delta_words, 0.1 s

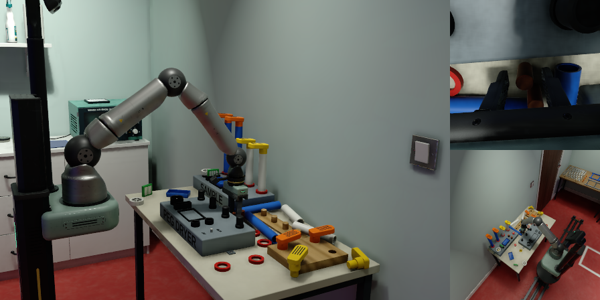R 50 627 1659, 0 100 0, -47 0 88, 42. Base. Camera 662, 0 22 98, 100 -2 0

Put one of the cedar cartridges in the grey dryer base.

R tipaway 0 close 24
